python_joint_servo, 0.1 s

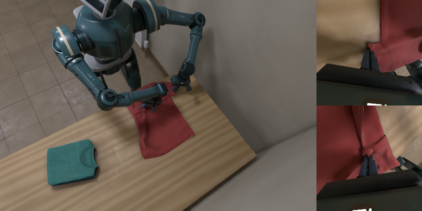R joints 74 -7 -106 75 -93 96 110, 340 34 833, -19 -38 -91, -38 -82 42, 3. L joints 34 69 -61 117 -105 68 18, 336 264 825, -4 -25 -97, -40 -88 24, 3. Torso joints 429. Base. Camera 807 -278 2010, -33 30 -90, 54 84 8
right.servo_j([1.291, -0.129, -1.854, 1.306, -1.621, 1.674, 1.922])
right.gripper.move(0.003)
left.servo_j([0.600, 1.204, -1.073, 2.034, -1.829, 1.192, 0.314])
left.gripper.move(0.003)
torso.move(0.429)
base.move(0.000, 0.000, 0.000)

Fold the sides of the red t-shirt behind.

right.servo_j([1.288, -0.132, -1.857, 1.302, -1.624, 1.671, 1.921])
right.gripper.move(0.022)
left.servo_j([0.600, 1.204, -1.073, 2.034, -1.828, 1.191, 0.313])
left.gripper.move(0.001)
base.move(0.000, 0.000, -0.001)
